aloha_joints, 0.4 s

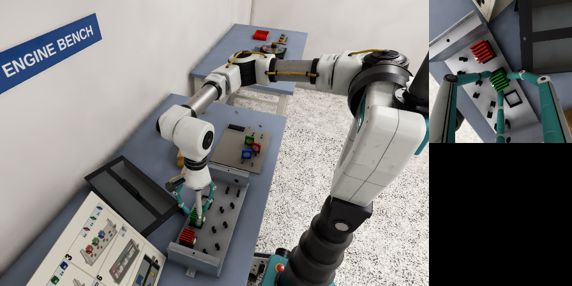R joints 80 8 -91 94 -100 83 -41, 388 156 43, -3 9 -100, 60 -80 -9, 42, tips 0 -30 199, 19 12 198, -26 15 199. Torso joints 391. Base. Camera 148 557 741, 32 -68 -66, -90 -43 2
[1.396, 0.143, -1.591, 1.645, -1.737, 1.454, -0.709, 0.24, 0.000, -0.030, 0.199, 0.019, 0.012, 0.198, -0.026, 0.015, 0.199, 0.391, 0.000, 0.000, 0.000]

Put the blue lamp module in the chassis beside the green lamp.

[1.437, 0.159, -1.556, 1.639, -1.692, 1.487, -0.736, 0.27, 0.000, -0.030, 0.199, 0.025, 0.015, 0.199, -0.027, 0.015, 0.199, 0.391, 0.000, 0.000, 0.000]
